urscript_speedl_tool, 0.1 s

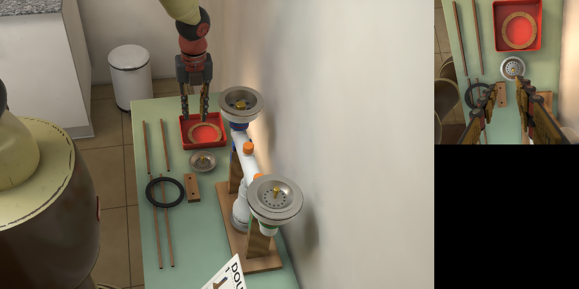R -44 798 916, 0 100 0, 99 0 16, 32. Camera 1011, 2 71 70, 100 -2 0

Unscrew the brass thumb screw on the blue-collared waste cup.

speedl(in_tool([-0.044, 0.019, -0.242, -0.01, 0.01, 0.55]), a=5)
rq_move(193)
